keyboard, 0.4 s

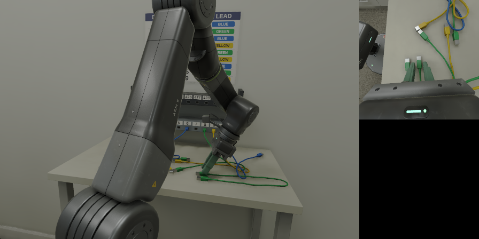R 96 317 679, -47 88 4, 9 0 100, 20. Base. Camera 1144, 1 22 98, 100 -3 0

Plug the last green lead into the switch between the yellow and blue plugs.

> f9
